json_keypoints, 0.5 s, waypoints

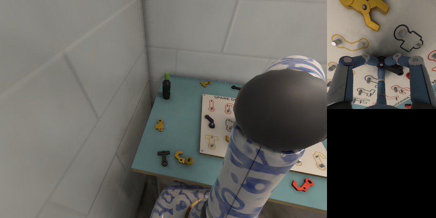R 355 -201 999, 1 -1 -100, 98 -21 1, 17, tips 0 -16 131, 15 8 132, -15 8 132. Base. Camera 19 151 1509, 67 0 -74, -1 -100 0
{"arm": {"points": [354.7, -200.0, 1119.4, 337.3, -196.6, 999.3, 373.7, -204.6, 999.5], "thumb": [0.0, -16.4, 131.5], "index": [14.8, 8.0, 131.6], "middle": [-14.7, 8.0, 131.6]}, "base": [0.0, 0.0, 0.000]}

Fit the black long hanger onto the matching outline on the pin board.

{"arm": {"points": [354.7, -199.9, 1113.9, 344.5, -198.2, 993.8, 366.6, -203.0, 994.0], "thumb": [0.0, -12.4, 129.5], "index": [7.8, 5.1, 127.6], "middle": [-7.7, 4.0, 127.6]}, "base": [0.1, 0.0, 0.000]}
